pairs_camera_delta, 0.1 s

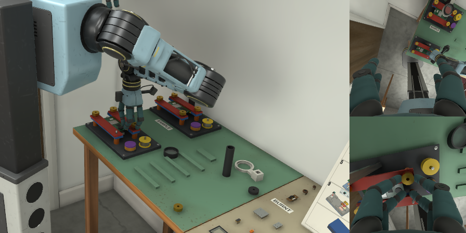R -151 25 1462, -8 89 45, 45 43 -78, 21, tips 18 -18 131, 19 19 132, -19 11 129, -19 -11 129. L -257 -383 1430, -8 89 45, 86 29 -42, 112, tips 19 66 131, 19 -66 131, -19 -66 131, -19 66 131. Base. Camera 759, 8 -89 -45

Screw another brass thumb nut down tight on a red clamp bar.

R: position x=-2 y=-5 z=+11 rotation rx=-2.9 ry=+35.0 rz=+18.0 grip=-16 thumb thumb_x=+0 thumb_y=+8 thumb_z=-3 index index_x=+0 index_y=-14 index_z=-5 middle middle_x=+0 middle_y=-5 middle_z=-2 ring ring_x=+0 ring_y=+5 ring_z=-2 | L: position x=+0 y=+0 z=+0 | base forward=+0 left=+0 turn_left=+0.0
